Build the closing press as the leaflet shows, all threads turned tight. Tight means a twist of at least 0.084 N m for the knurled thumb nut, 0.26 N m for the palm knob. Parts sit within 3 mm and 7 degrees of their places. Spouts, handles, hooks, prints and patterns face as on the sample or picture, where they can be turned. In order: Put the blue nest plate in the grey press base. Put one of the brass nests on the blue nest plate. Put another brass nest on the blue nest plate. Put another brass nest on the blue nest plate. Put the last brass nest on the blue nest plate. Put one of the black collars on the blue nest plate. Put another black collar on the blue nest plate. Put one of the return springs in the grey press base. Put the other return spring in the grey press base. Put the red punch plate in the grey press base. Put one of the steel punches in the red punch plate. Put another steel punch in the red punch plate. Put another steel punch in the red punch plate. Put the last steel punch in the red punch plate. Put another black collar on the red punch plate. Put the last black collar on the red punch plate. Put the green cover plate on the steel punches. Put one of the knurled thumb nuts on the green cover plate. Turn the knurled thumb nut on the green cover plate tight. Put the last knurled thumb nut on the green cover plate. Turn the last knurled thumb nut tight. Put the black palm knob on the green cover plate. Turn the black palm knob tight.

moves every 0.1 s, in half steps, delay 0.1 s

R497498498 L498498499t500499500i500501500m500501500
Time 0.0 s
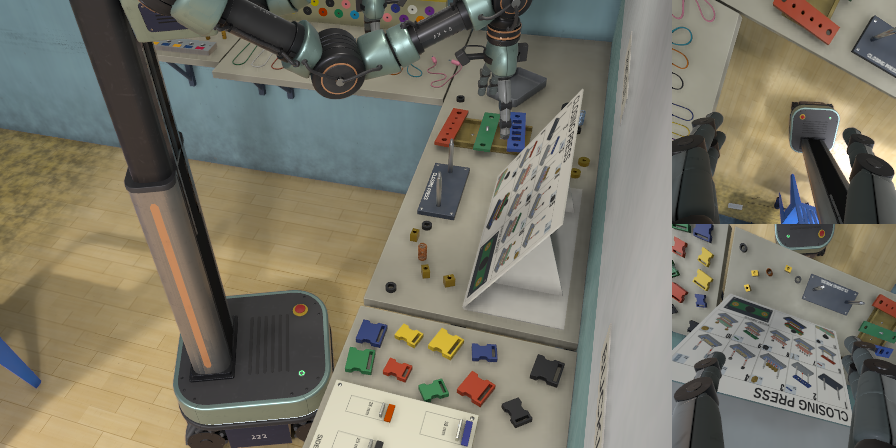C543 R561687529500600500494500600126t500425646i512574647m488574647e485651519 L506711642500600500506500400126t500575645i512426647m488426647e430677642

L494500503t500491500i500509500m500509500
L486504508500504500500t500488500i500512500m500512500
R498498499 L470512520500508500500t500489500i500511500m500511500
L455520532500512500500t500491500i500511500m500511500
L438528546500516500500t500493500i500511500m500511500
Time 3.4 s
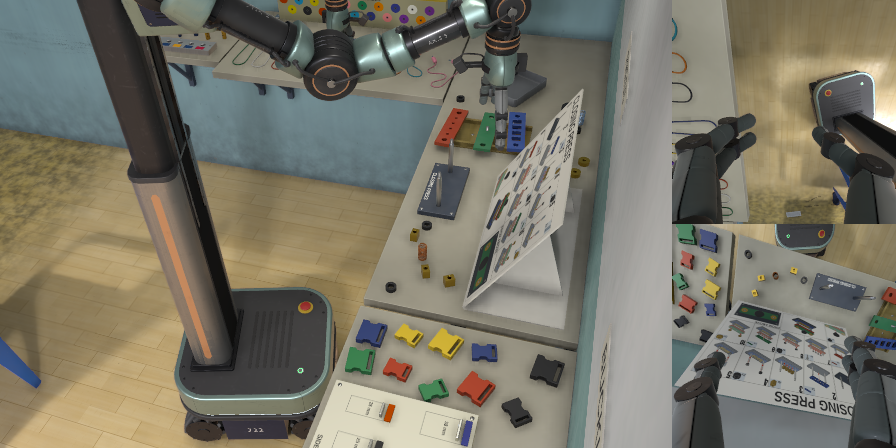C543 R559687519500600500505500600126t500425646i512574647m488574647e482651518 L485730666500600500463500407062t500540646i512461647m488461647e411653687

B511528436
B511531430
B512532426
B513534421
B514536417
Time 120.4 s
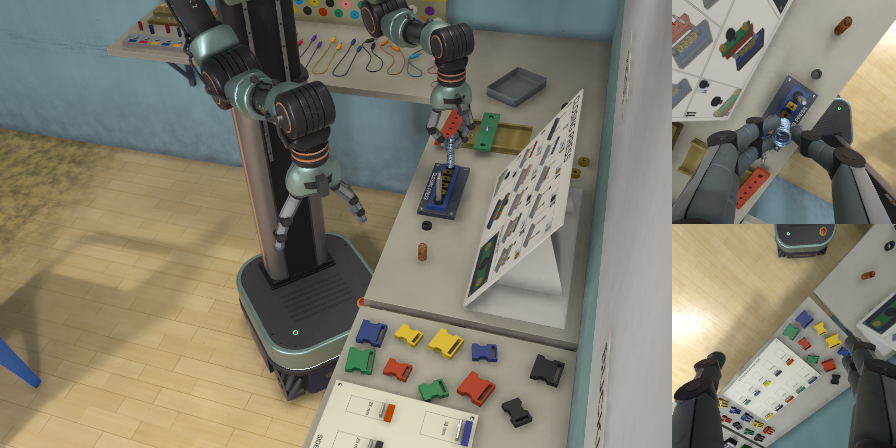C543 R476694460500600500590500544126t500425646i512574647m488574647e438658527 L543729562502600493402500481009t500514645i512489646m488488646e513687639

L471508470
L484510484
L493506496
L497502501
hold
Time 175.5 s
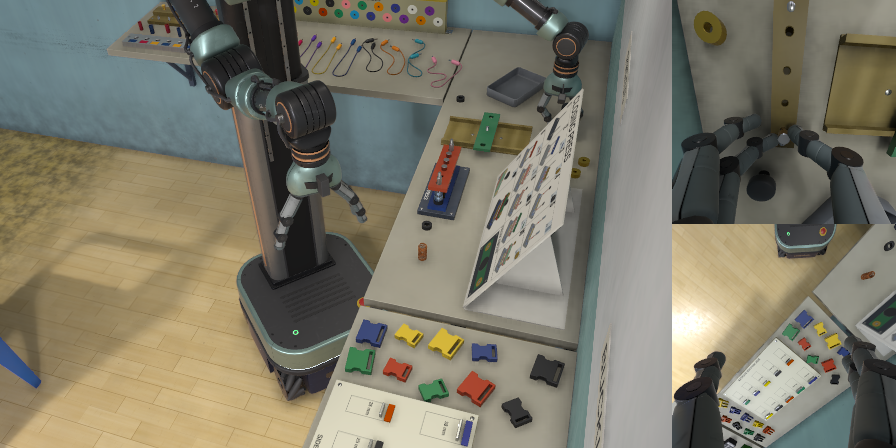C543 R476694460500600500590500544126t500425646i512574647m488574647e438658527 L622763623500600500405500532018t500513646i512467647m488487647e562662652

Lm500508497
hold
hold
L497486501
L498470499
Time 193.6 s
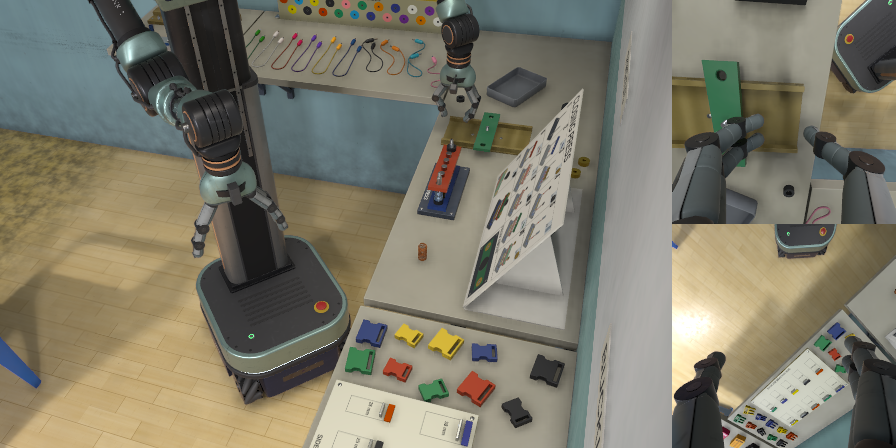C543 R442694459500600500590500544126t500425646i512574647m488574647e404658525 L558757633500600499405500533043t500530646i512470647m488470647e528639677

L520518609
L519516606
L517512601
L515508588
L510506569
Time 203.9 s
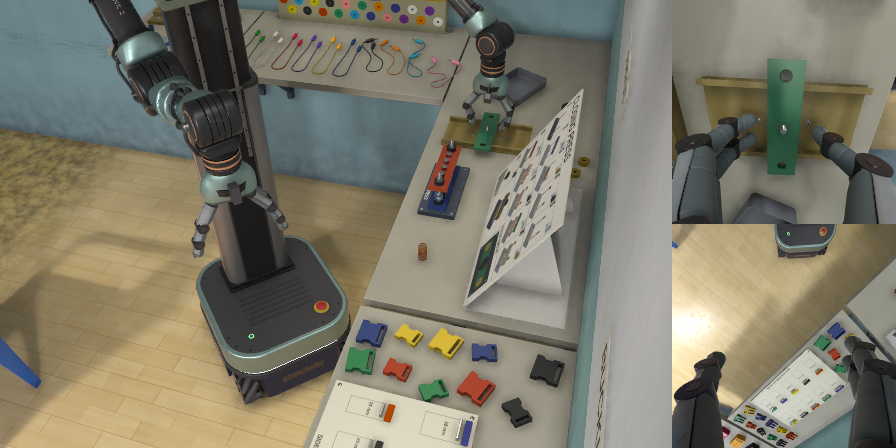C543 R442694459500600500590500544126t500425646i512574647m488574647e404658525 L578761624500600500405500533061t500539646i512462647m488461647e526656664

hold
hold
hold
L498504503t500496500i500504500m500504500
L497512505t500495500i500505500m500505500
L495522504t500495500i500505500m500505500
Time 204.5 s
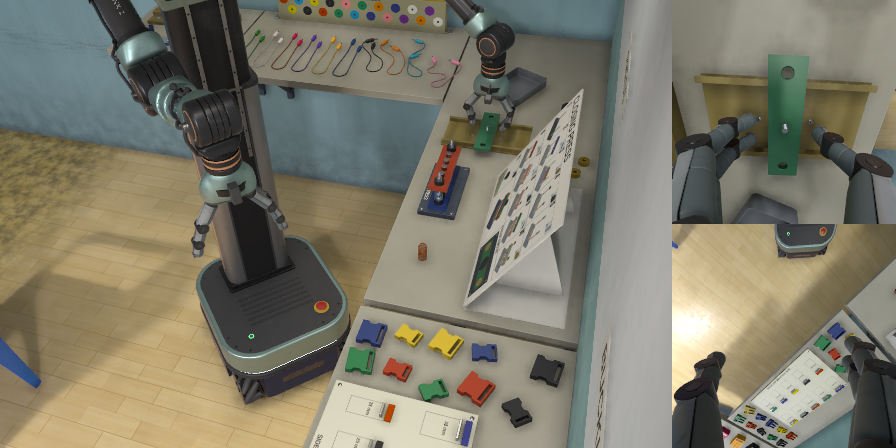C543 R442694459500600500590500544126t500425646i512574647m488574647e404658525 L579762625500600500405500533060t500539646i512462647m488462647e526657663

L495526504t500495500i500505500m500505500
L496522503t500494500i500505500m500505500
L497512501i500505500m500505500
L498504499t500494500i500505500m500505500
Lt500494500i500505500m500505500
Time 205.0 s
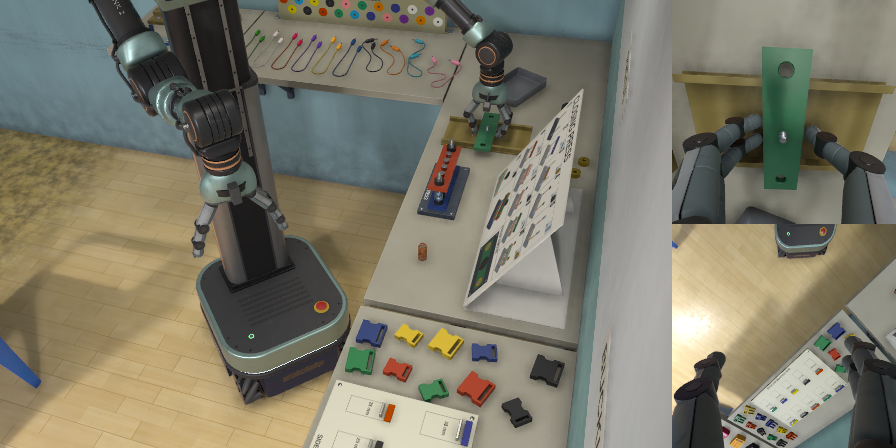C543 R442694459500600500590500544126t500425646i512574647m488574647e404658525 L578768625500600500405500533045t500531646i512469647m488469647e524661660

Lt500499500i500505500m500505500
Lt500495498i500504499m500504499
Lt500486495i500510497m500510497
L496496503t500478492i500515495m500515495
L499486502t500477492i500516495m500516495
L498470499i500517495m500517495
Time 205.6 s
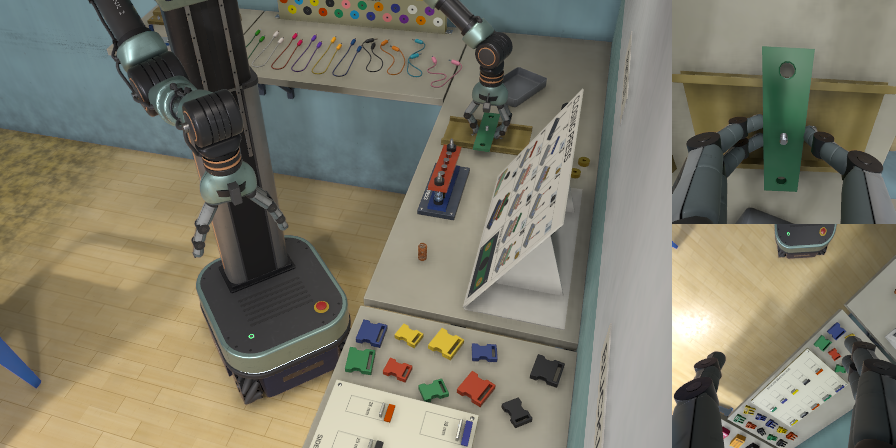C543 R442694459500600500590500544126t500425646i512574647m488574647e404658525 L578768626500600500405500533038t500528645i512472646m488472646e523662659

L496446491
L488426477
L477420455
L466426433
L460438416
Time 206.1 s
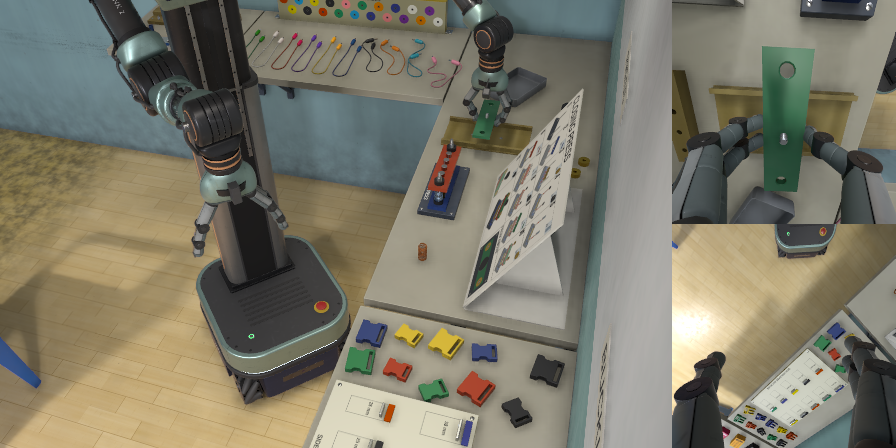C543 R442694459500600500590500544126t500425646i512574647m488574647e404658525 L575753619501600500405501533038t500528645i512472646m488472646e528651667

L457448408
L457458408
L457464405
L455470404
L456472402
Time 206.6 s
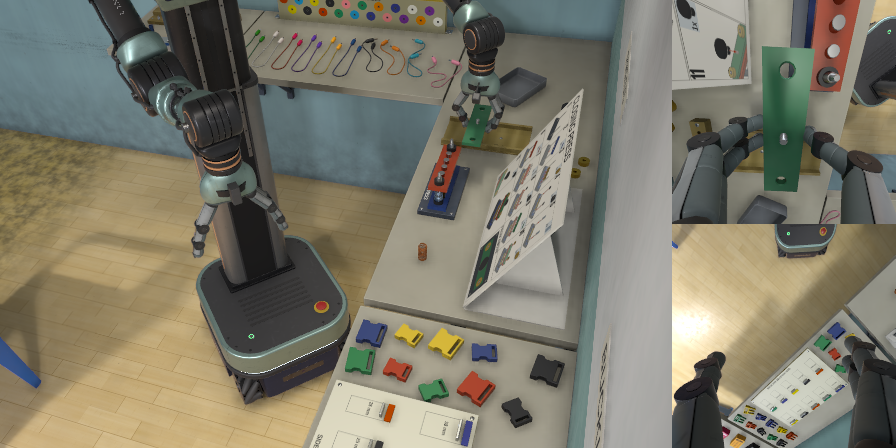C543 R442694459500600500590500544126t500425646i512574647m488574647e404658525 L565742595501600500405500533038t500528645i512472646m488472646e528655662

L457476405
L459482413
L465488428
L473494446
L481500464
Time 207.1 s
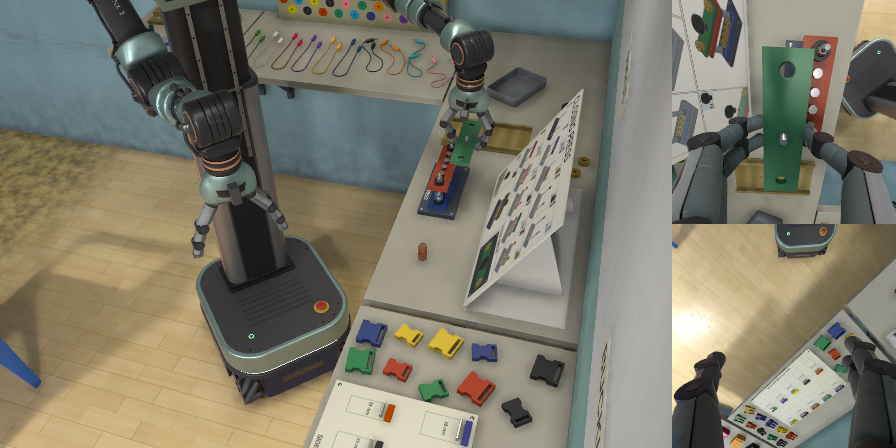C543 R442694458500600500590500544126t500425646i512574647m488574647e404658525 L555737573501600500405500533038t500528645i512472646m488472646e519672645

L487502482
L494500494
hold
hold
L497498501
hold
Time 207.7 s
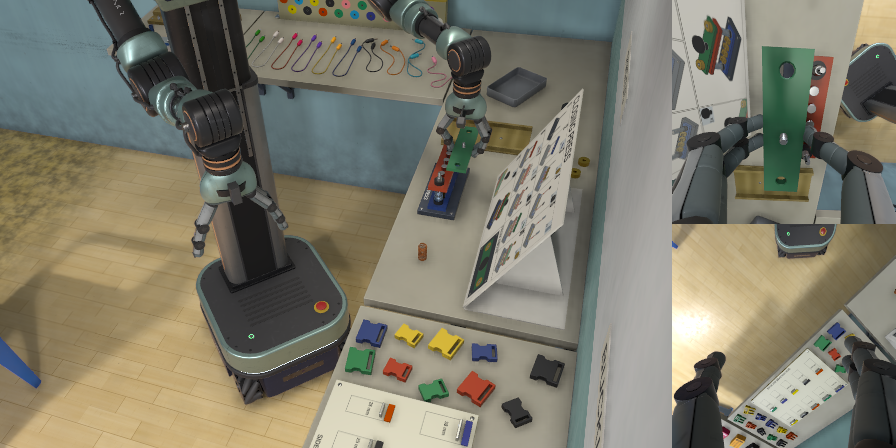C543 R442694459500600500590500544126t500425646i512574647m488574647e404658525 L553738569500600500405500533038t500528645i512472646m488472646e516675639

hold
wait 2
L483498506
L467500509
L455504512
L455508512501502498500
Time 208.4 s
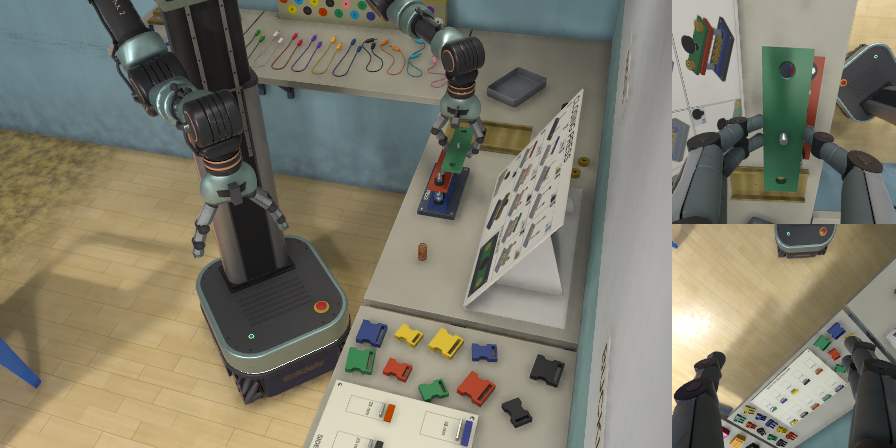C543 R442694459500600500590500544126t500425646i512574647m488574647e404658525 L550739570501600500405500533038t500528645i512472646m488472646e514676641

L466510508
L481510505
L492512502
L496518503
L497524501
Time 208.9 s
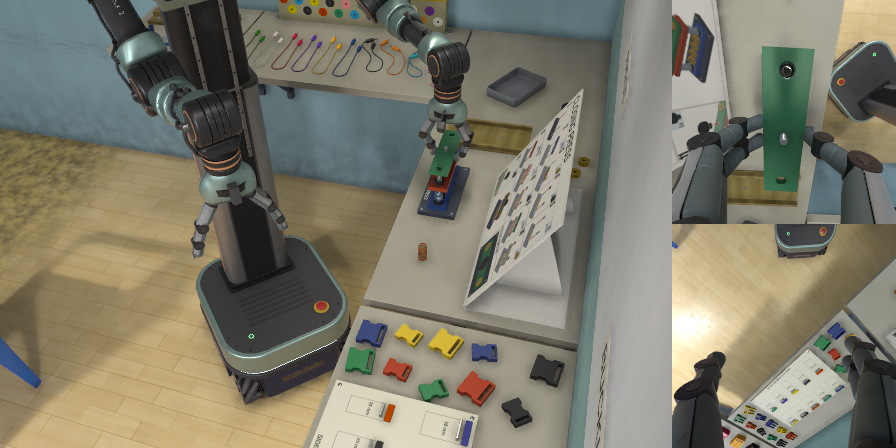C543 R442694459500600500590500544126t500425646i512574647m488574647e404658525 L544742571501600501406501533038t500528645i512472646m488472646e509678643

L497528501
L497522501
L497514501
hold
hold
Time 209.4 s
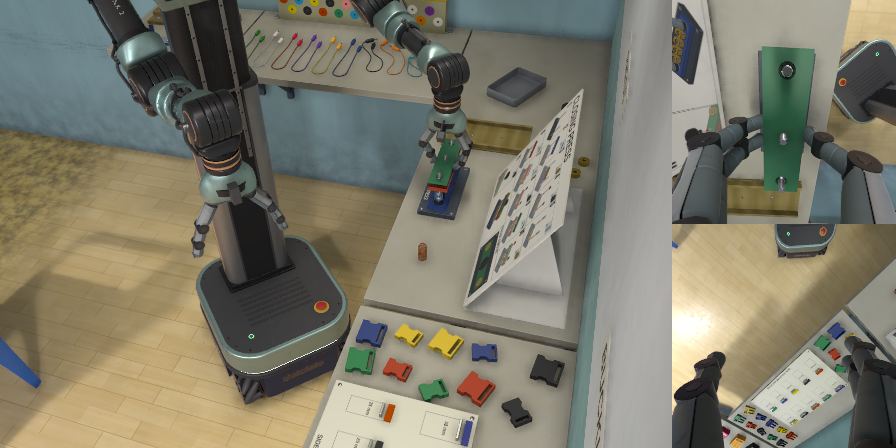C543 R442694459500600500590500544126t500425646i512574647m488574647e404658525 L544749571501600501406501533038t500528645i512472646m488472646e507679641

hold
Lt500489497i500509498m500509498
Lt500499500i500501500m500501500
Lt500502500i500498500m500498500
L497494501t500502500i500497500m500497500
L497486501t500503500i500496500m500496500
L498474503498498499500t500506500i500494500m500494500
L492456514498492499500t500506500
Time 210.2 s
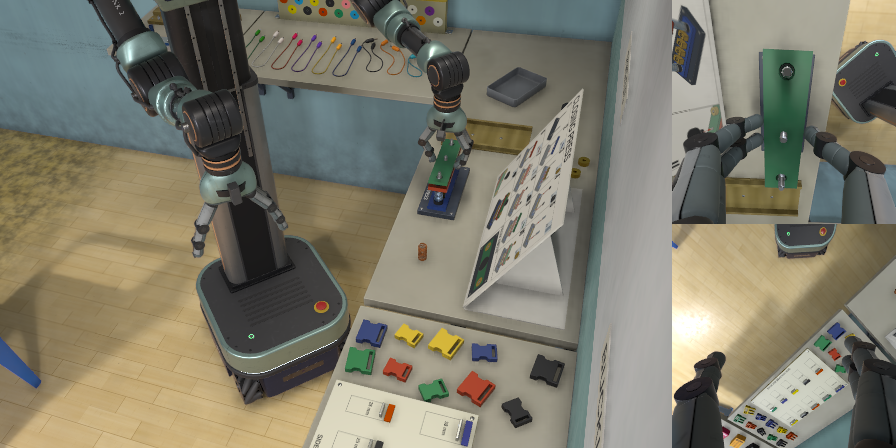C543 R442694459500600500590500544126t500425646i512574647m488574647e404658525 L544747571501600500406501533045t500531645i512469647m488469647e507679641

L486442529498482499500
L475440553497474498500
L467450571496470500500
L463464580496470500500
L466476575496472500500
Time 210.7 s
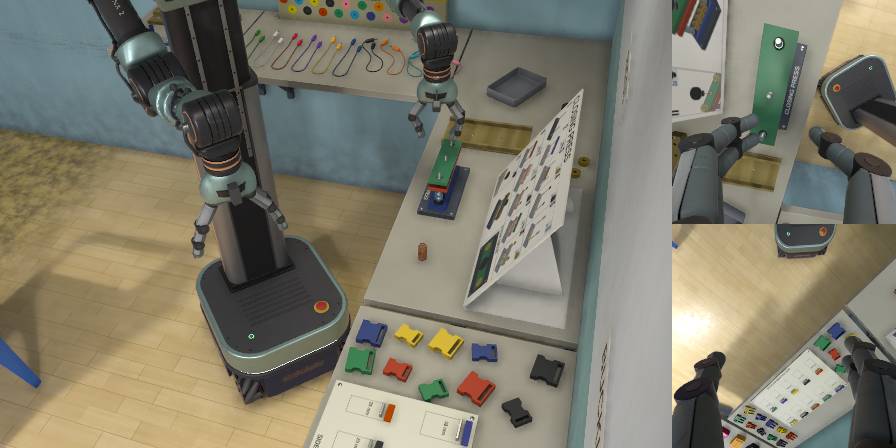C543 R442694459500600500590500544126t500425646i512574647m488574647e404658525 L539734582503600498401503515054t500536645i512465647m488465647e514670658

L469488560496478500500
L474494547497482501500
L484502530499488502500
L490506517500492500500
hold
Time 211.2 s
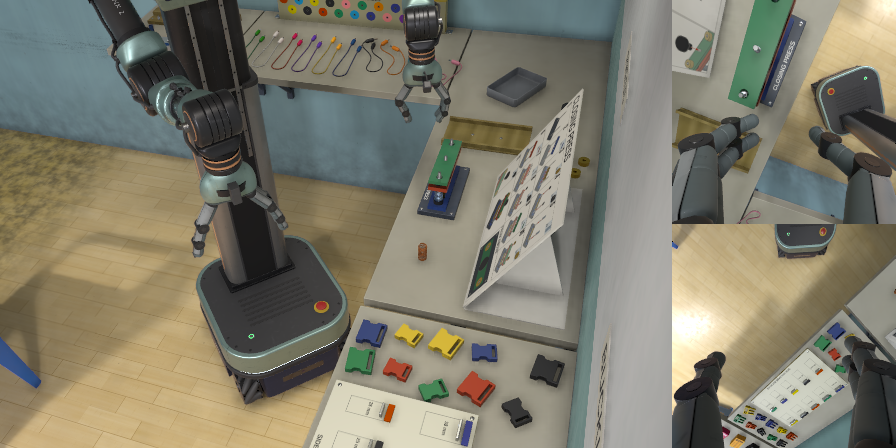C543 R442694459500600500590500544126t500425646i512574647m488574647e404658525 L533733595503600496400503498054t500536645i512465647m488465647e524650673

hold
hold
B501503498
B504512491
B508526481
B513539471
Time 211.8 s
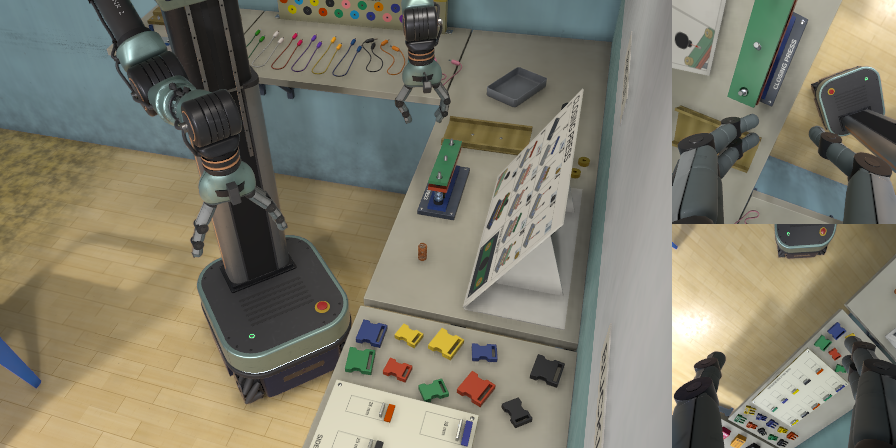C543 R442694459500600500590500543126t500425646i512574647m488574647e405658525 L533733595504600496400504498054t500536645i512465647m488465647e526650673

L510504503499500502500 B516550464
B519557458
B520560456
B520559456
B519555459
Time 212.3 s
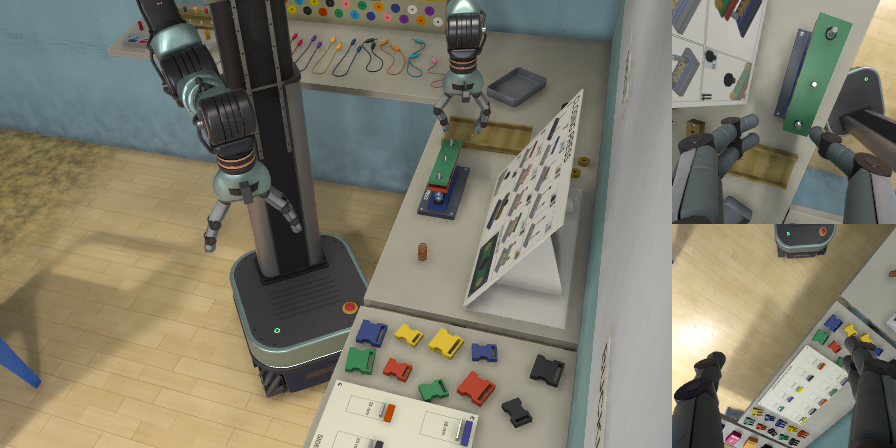C543 R449694459500600500595500531126t500425646i512574647m488574647e420658530 L557734582503600495401503511054t500536645i512465647m488465647e559650660

B516546465
B513537472
B508524481
B504512491
hold
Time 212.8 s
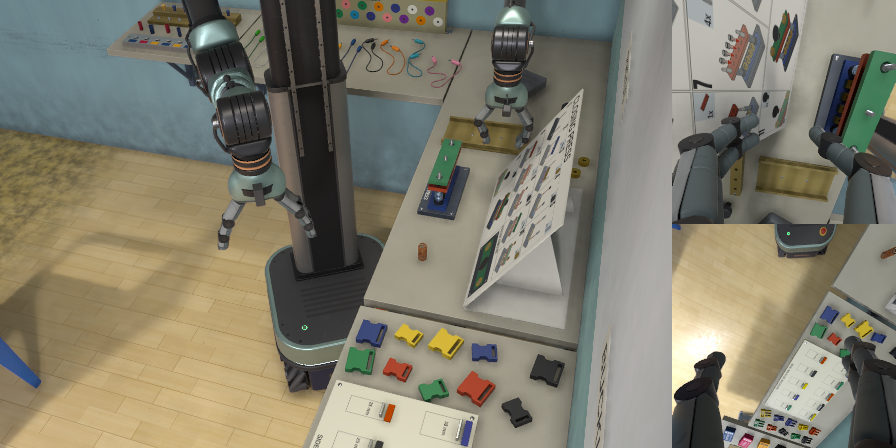C543 R454694458499600500598501519126t500425646i512574647m488574647e433659532 L576734567502600495403503523054t500536645i512465647m488465647e587650645

hold
hold
hold
hold
hold
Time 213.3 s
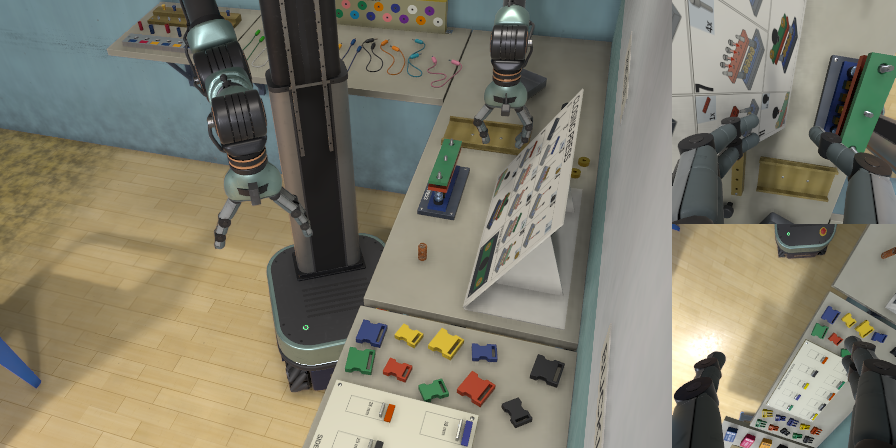C543 R452694458500600500598500519126t500425646i512574647m488574647e433658532 L575733567502600495403504523054t500536645i512465647m488465647e588650645

hold
hold
hold
hold
R499498502 L499500513t500499500i500501500m500501500
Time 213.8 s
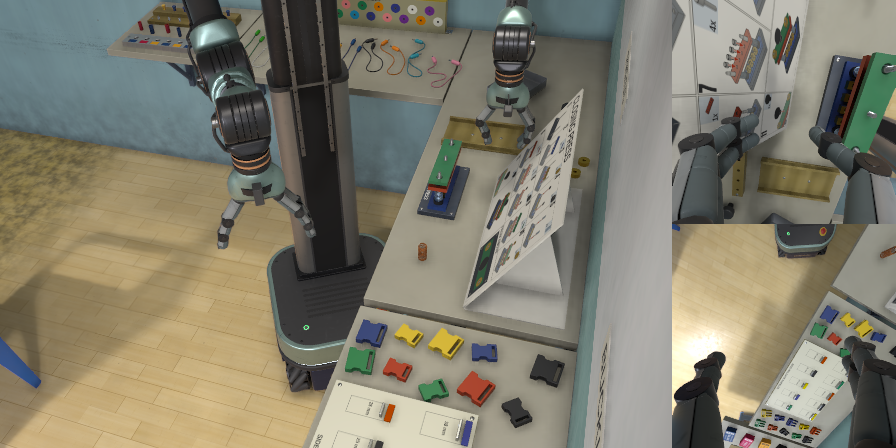C543 R453694458500600500598500519126t500425646i512574647m488574647e434658532 L576733567502600495403503523054t500536645i512465647m488465647e588650645

L504504530500498500500t500493499i500505499m500505499
L511516554498492499500t500497500i500503500m500503500
L518530574496482500500t500494499i500505499m500505499
L528544586496476500500t500487497i500511498m500511498
L537552587496474500500t500496500i500503500m500503500
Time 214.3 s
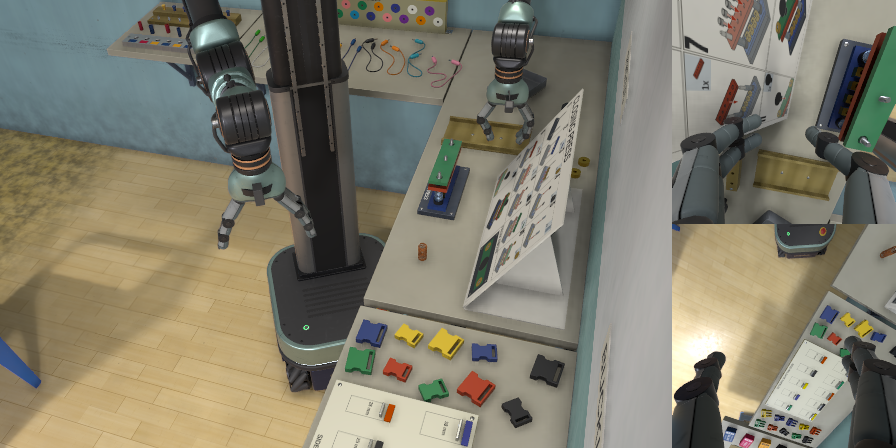C543 R454694458500600500598500519126t500425646i512574647m488574647e434658532 L579737577503600494401504517047t500532645i512468646m488468646e595636646

L552556579497472498500t500503501i500498501m500498501
L564558570497472498500
L576558553495472497500
L586556534495472497500
L594546504497472498500
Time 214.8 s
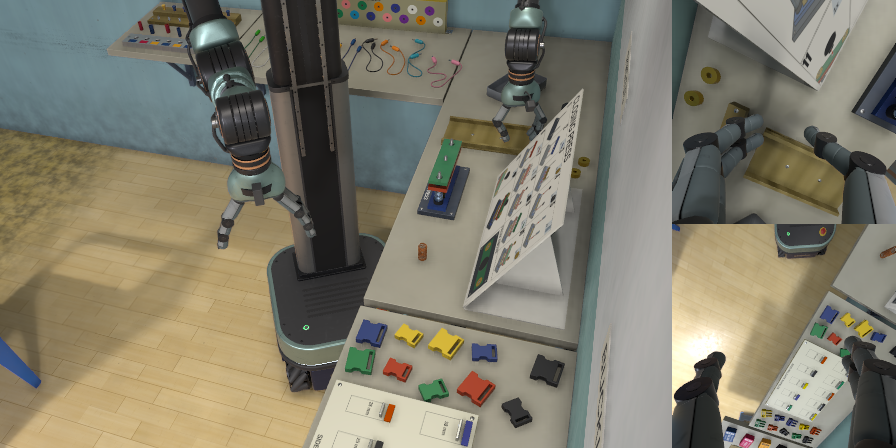C543 R454694458500600500598500519126t500425646i512574647m488574647e434658532 L594752595506599491400505492045t500531645i512469647m488469647e594632650

L596536480497472496500
L589526458496472495500
L578516445496474495500
L562508445497482496500
L544506454499490497500
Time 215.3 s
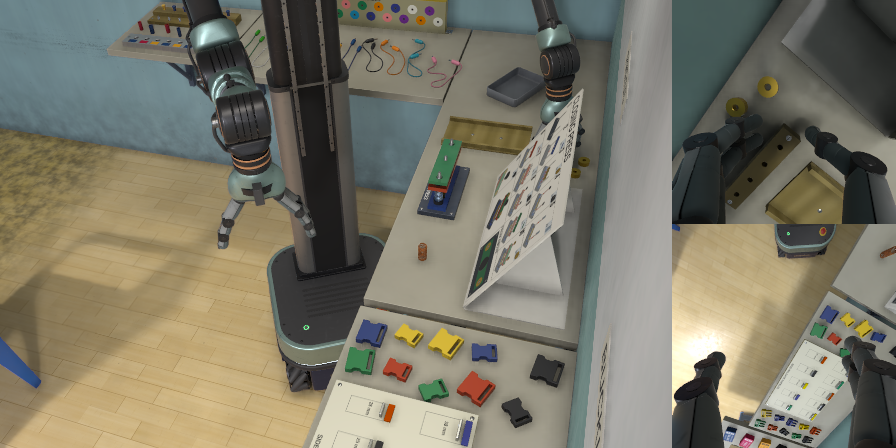C543 R454694458500600500598500519126t500425646i512574647m488574647e434658532 L617762589510599489406506467046t500532645i512469647m488469647e588648647

L525506471
L512506482
L504504493
hold
hold
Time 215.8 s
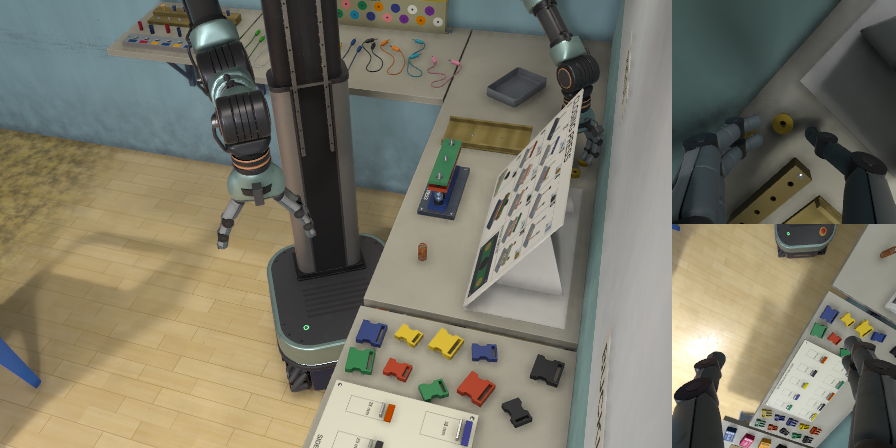C543 R454694458500600500598500519126t500425646i512574647m488574647e434658532 L625764581511599490407507463046t500532645i512469647m488469647e585656640

hold
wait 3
L499504502t500495500i500505500m500505500
L500512500
L500522500i500505500m500505500
L500526500t500495500i500505500m500505500
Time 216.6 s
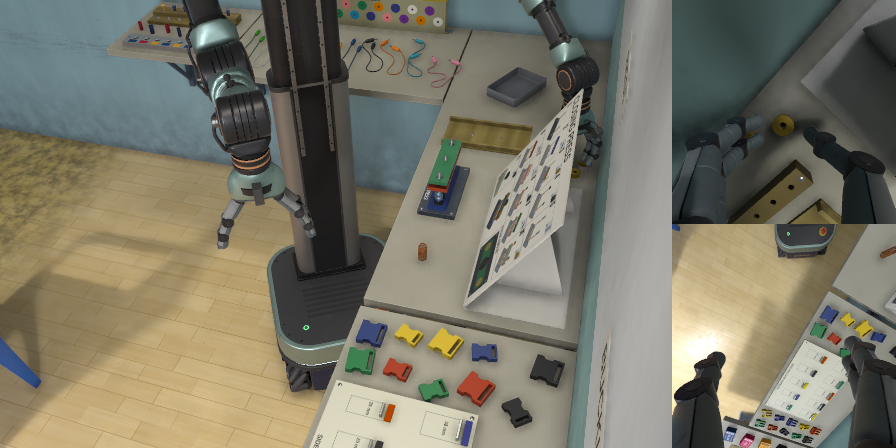C543 R454694458500600500598500519126t500425646i512574647m488574647e434658532 L625765581511599490407507463040t500529645i512472647m488472647e584658640

L497522501t500496500i500505500m500505500
L497512501t500496500i500505500m500505500
Lt500496500i500505500m500505500
Lt500496500i500505500m500505500
Lt500496500i500505500m500505500
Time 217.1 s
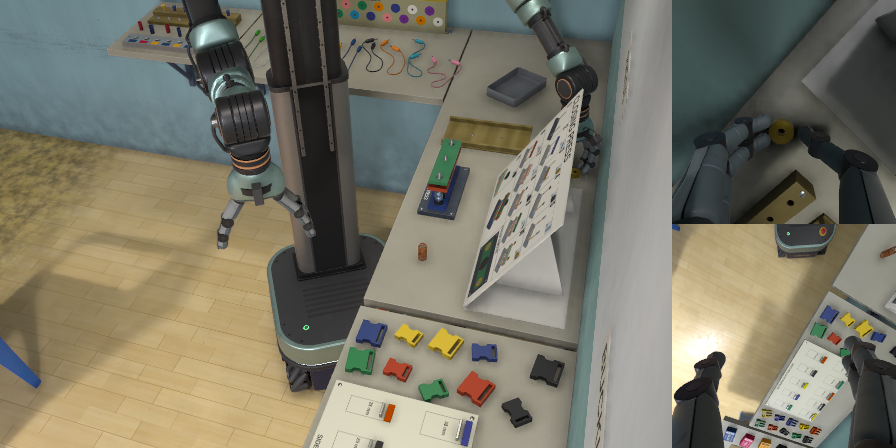C543 R453694458500600500598500519126t500425646i512574647m488574647e434658532 L625770581511599489407507463028t500523645i512478647m488478647e581662637

Lt500496500i500505500m500505500
Lt500496500i500505500m500505500
Lt500501500i500505500m500500499
Lt500496499i500503499m500504499
L501500503t500488495i500508496m500509496
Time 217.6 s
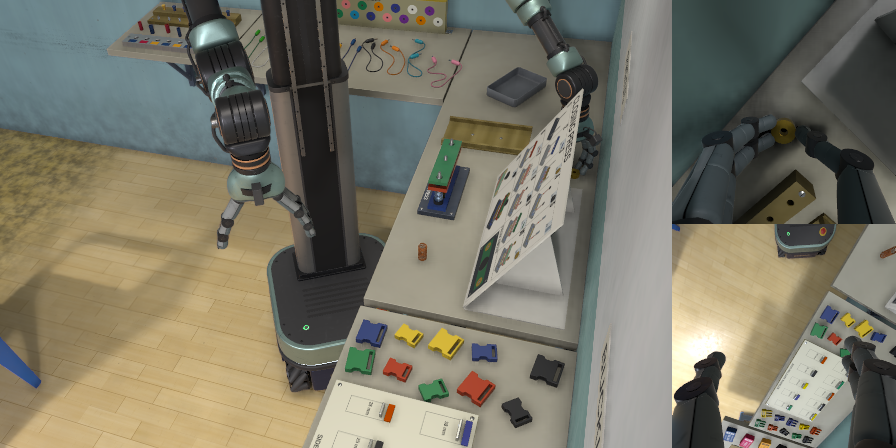C543 R453694458500600500598500519126t500425646i512574647m488574647e434658532 L625770581511599489407507463021t500521645i512484647m488482647e581662637

L499488502500496500500t500480492i500513494m500515494
L497474505500494500500t500479491i500514494m500516494
L483452518499484497500
L464440535501472498500
L443442546500466500500m500517493
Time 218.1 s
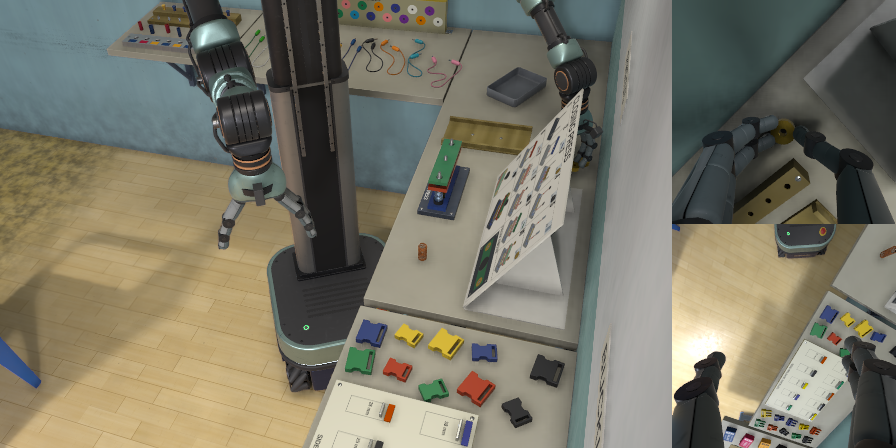C543 R454694458500600500598500519126t500425646i512574647m488574647e434658532 L623764583513599491411507455017t500518644i512486646m488483647e584657641

L429454550499464502500m500518493
L418460548500462500500
L412464543500460500500
L413468534499460502500
L409466528499462502500t500482493m500520492
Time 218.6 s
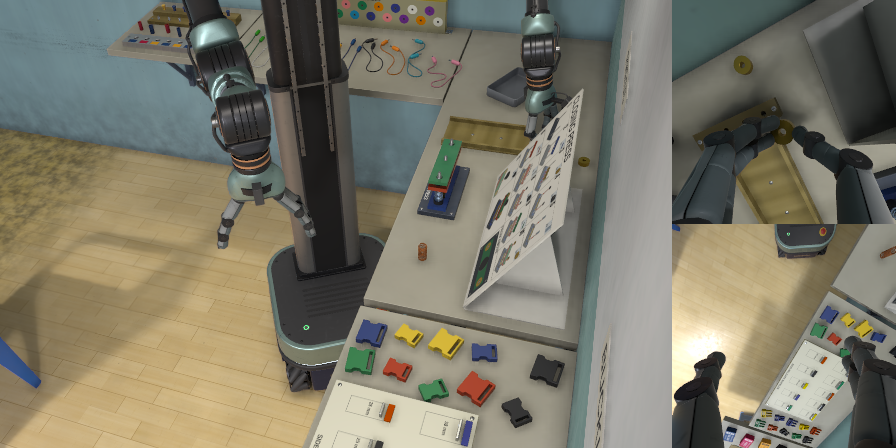C543 R454694458500600500598500519126t500425646i512574647m488574647e434658532 L604753595515599495430507429015t500517644i512487645m488482647e593636650

L401464523500476500500
L396466514502490501500
L393464503502494501500
L394458494500492500500
L400456483500482500500
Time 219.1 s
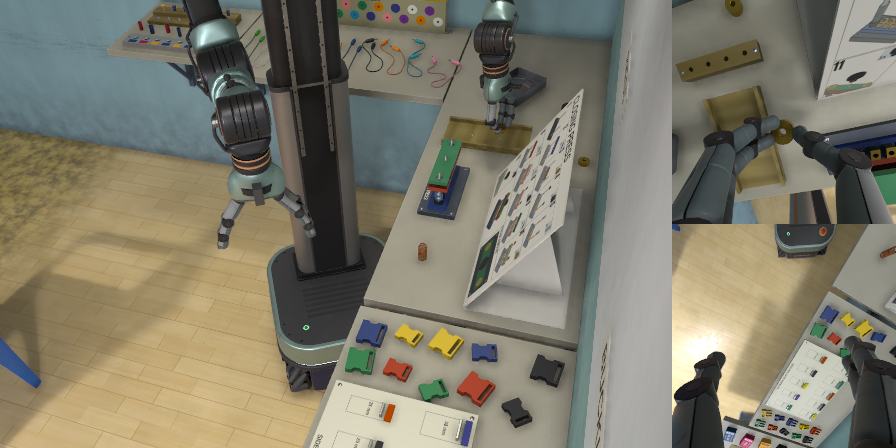C543 R454694458500600500598500519126t500425646i512574647m488574647e434658532 L578744598516599498442507419015t500517644i512487645m488482647e590634656

L405456477500474500500
L412460469499476502500
L420464467499484502500
L433470468500492500500
L446476470
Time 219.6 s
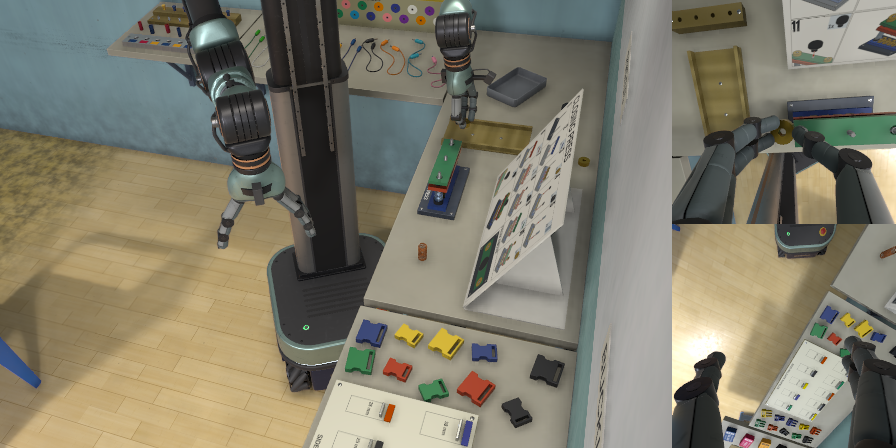C543 R454694458500600500598500519126t500425646i512574647m488574647e434658532 L555734591515599500456507410015t500517644i512487645m488482647e560655668

L462486477
L476494485
L490498494
hold
hold
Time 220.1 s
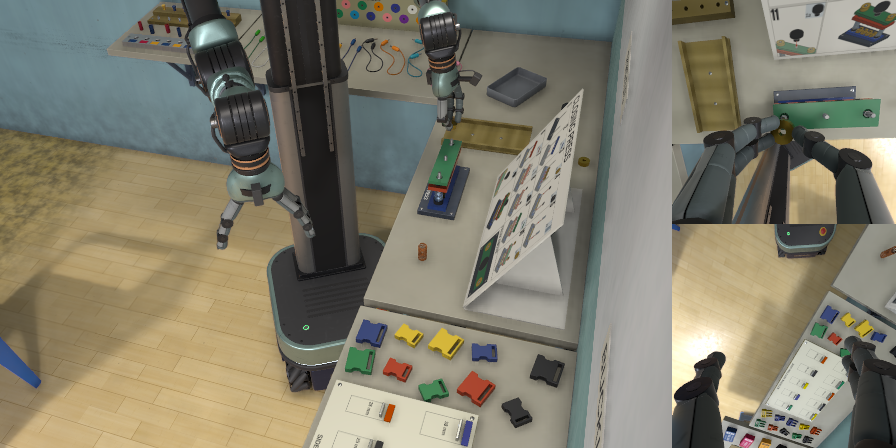C543 R453694458500600500598500519126t500425646i512574647m488574647e434658532 L548732586516599500457507410015t500517644i512487645m488482647e536667666

L499500502
hold
hold
hold
Li500511496m500521491
hold
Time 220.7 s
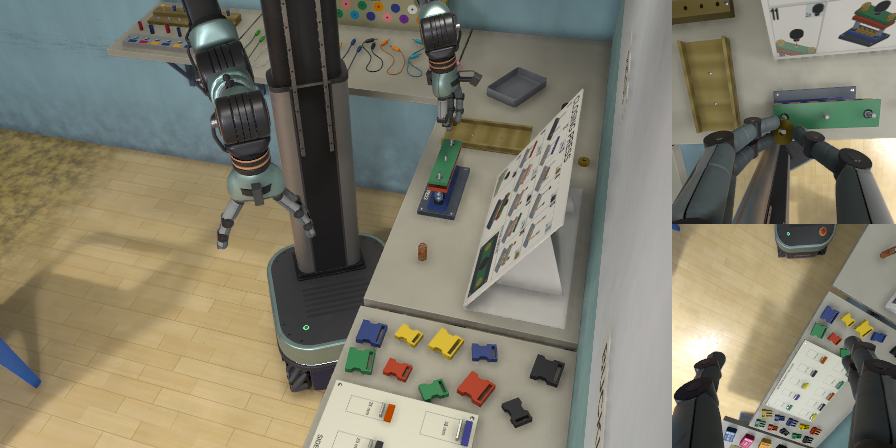C543 R453694458500600500598500519126t500425646i512574647m488574647e434658532 L548732586516599500457507410015t500517644i512487645m488482647e536667666

hold
hold
hold
L501500503
hold
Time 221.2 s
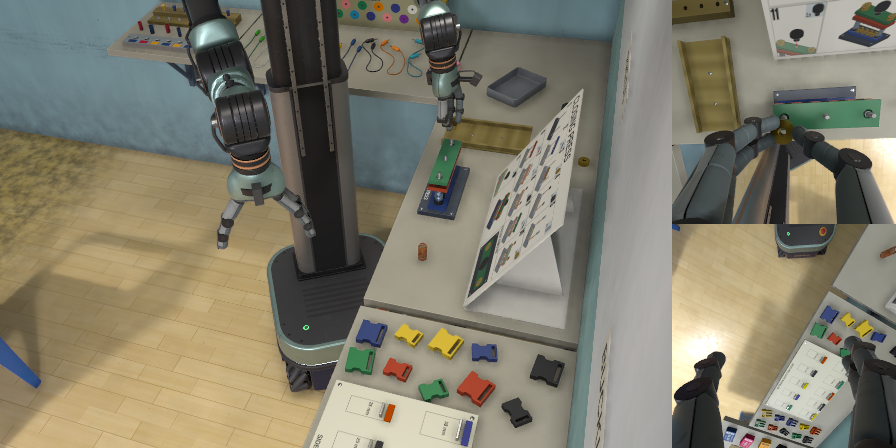C543 R453694458500600500598500519126t500425646i512574647m488574647e434658532 L548732586516599500457507410015t500517644i512487646m488483647e536667666

hold
hold
hold
hold
hold
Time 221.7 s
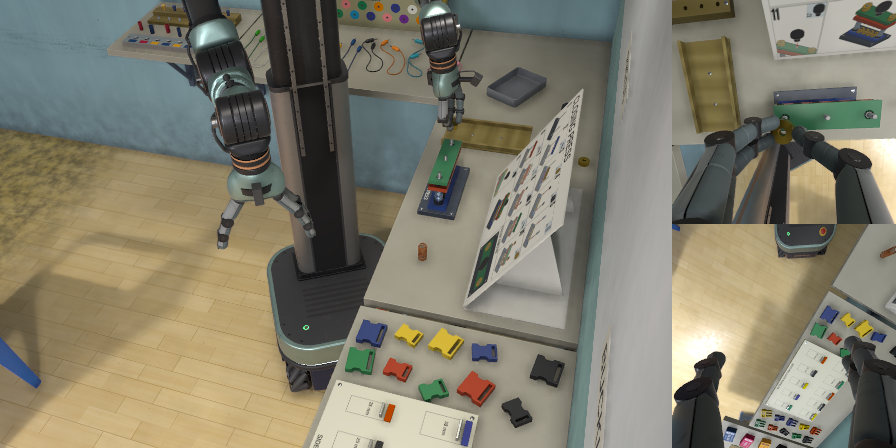C543 R454694458500600500598500519126t500425646i512574647m488574647e434658532 L549732587516599500457507410015t500517644i512487646m488483647e537667666

L499510502
L499524502
L499536502
L497538501
L497530501
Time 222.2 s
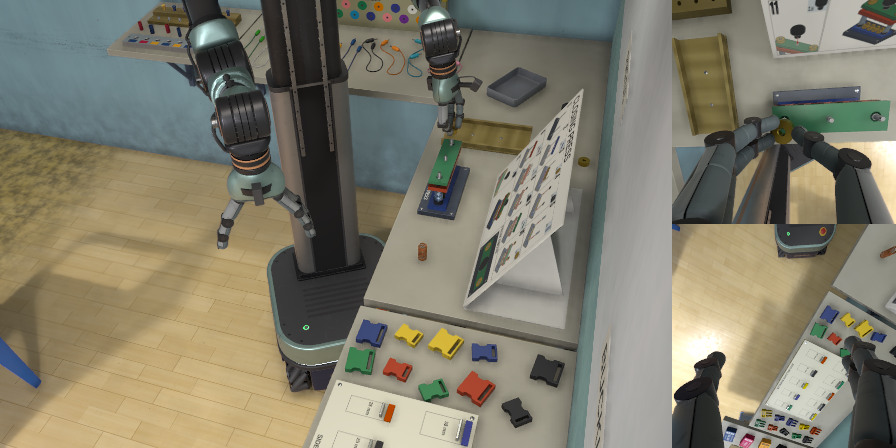C543 R454694458500600500598500519126t500425646i512574647m488574647e434658532 L549737587516599500457507410015t500517644i512487646m488483647e535667665

L499518502t500490496i500509496m500516493
L499514502t500491497i500509497
L499520502t500489496i500511496m500517493
L499524502t500485494i500514494m500515494
L501528503t500484493i500515494m500517494
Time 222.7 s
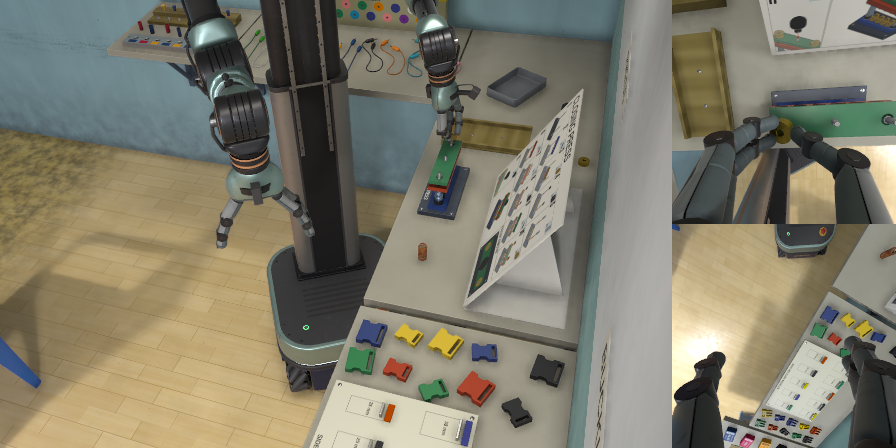C543 R453694458500600500598500519126t500425646i512574647m488574647e434658532 L548741587516599500457507410012t500515643i512486646m488484646e532668664

hold
hold
hold
hold
L499514502503500502500
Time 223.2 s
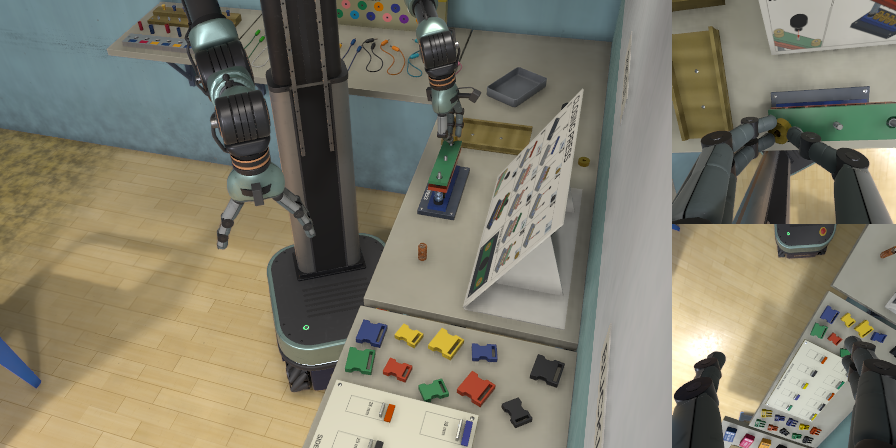C543 R453694458500600500598500519126t500425646i512574647m488574647e434658532 L549743587516599500457507410011t500511641i512484646m488483647e531669664

L500512500507500504500
L499512497513500505500
L499512497518500505500
L499510497520500504500t500489496
L499510497522500505500
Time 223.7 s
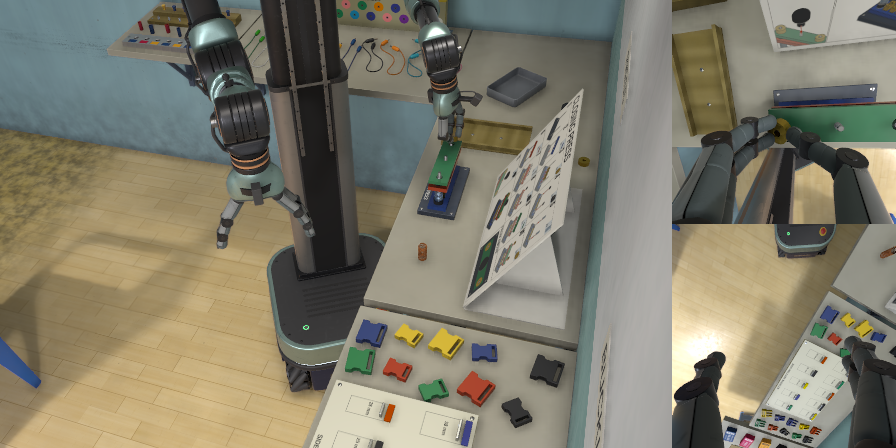C543 R453694458500600500598500519126t500425646i512574647m488574647e434658532 L549743586515599509457514411010t500510641i512484646m488482647e532673659

L499510497520500504500
L498510499519500503500
hold
L499506502t500488495
hold
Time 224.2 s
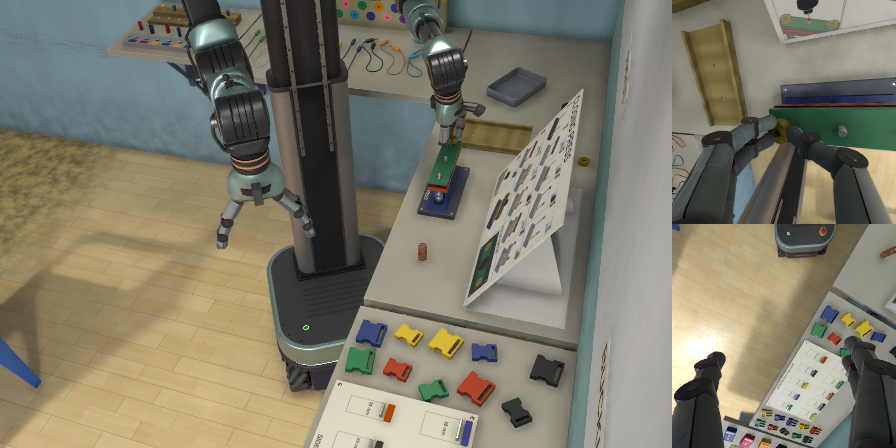C543 R453694458500600500598500519126t500425646i512574647m488574647e434658532 L549743585512596525456528415011t500511642i512484646m488482647e531679649

hold
L499502502500498500500t500494498i500509497m500510497
L497498501t500499500i500500501m500500501
Lt500501500i500498500m500498500
L499498502499500502500t500503500i500497500m500497500
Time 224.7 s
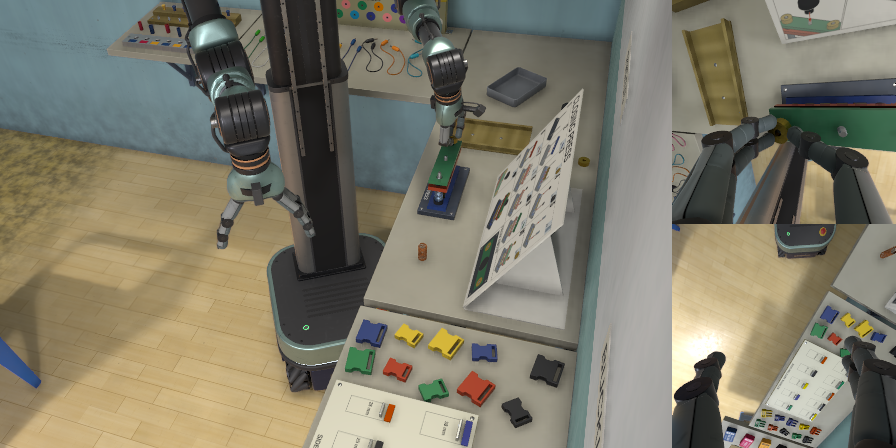C543 R453694458500600500598500519126t500425646i512574647m488574647e434658532 L549743585512596526457529414012t500512642i512484647m488482648e531679649

L502500505490496506500t500504500i500496499m500496499
L502502508480492507500t500510501i500491499m500491499
L503504511474488511500t500511502i500490500m500490499
L503504511474488511500t500510502i500490500m500490499
L501502510474488511500t500507502i500495500m500497499
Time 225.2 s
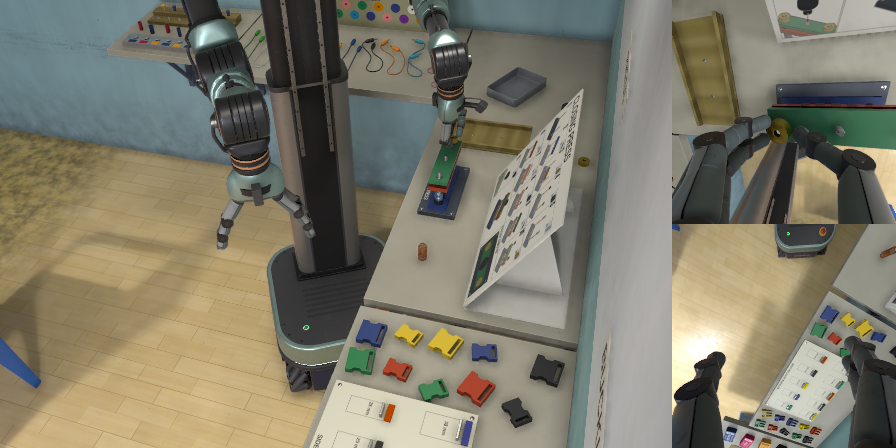C543 R453694458500600500598500519126t500425646i512574647m488574647e434658532 L549744586507599515460517410028t500520643i512476646m488475647e539674655

L499502506477490508500i500499500m500501500
L500500504485494506500t500503501i500502500
hold
L497498501
hold
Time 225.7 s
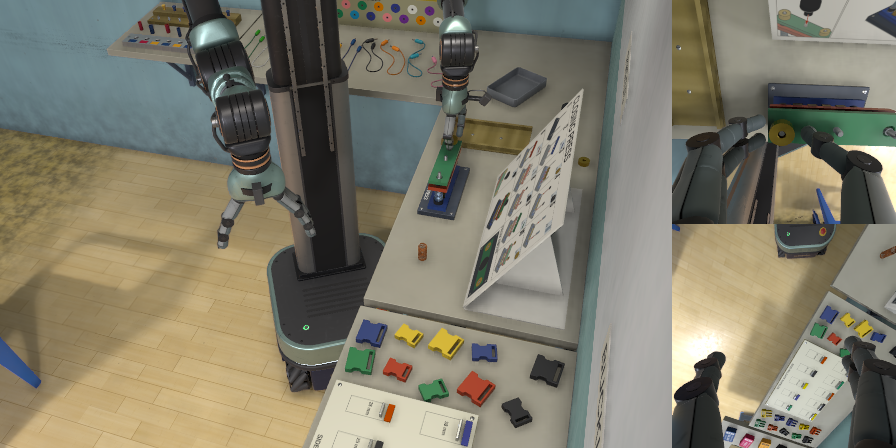C543 R454694458500600500598500519126t500425646i512574647m488574647e434658532 L549744587500600500466500406038t500527645i512472646m488472647e552665663

hold
Lt500496500i500503500m500504500
Li500504500m500505500
Lt500496500i500504500m500505500
Lt500496500i500504500m500505500
